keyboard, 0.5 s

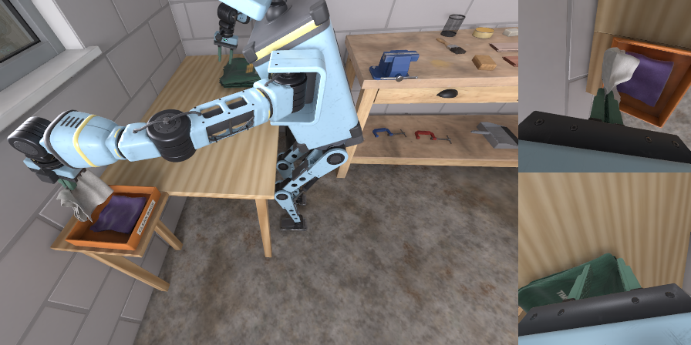R -219 490 1182, -25 97 2, -96 -25 11, 44. L -615 484 386, -38 92 4, 92 38 -11, 4. Base. Camera 1481, -6 77 63, 100 8 0

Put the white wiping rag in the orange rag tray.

L> d8 f53 s1 l4 x4
